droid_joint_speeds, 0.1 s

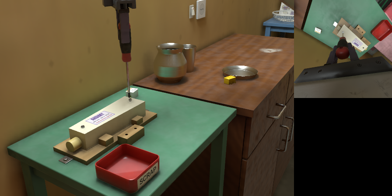R joints 30 115 -83 85 -66 99 8, 754 152 1014, 0 0 -100, -77 64 0, 31. Torso joints 534. Base. Camera 243 770 1179, 54 -75 -39, -82 -57 -3

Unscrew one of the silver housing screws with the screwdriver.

[0.03, -0.15, 0.16, 0.05, -0.18, 0.11, 2.27, 0.81, 0.002, 0.000, 0.000, 0.00]
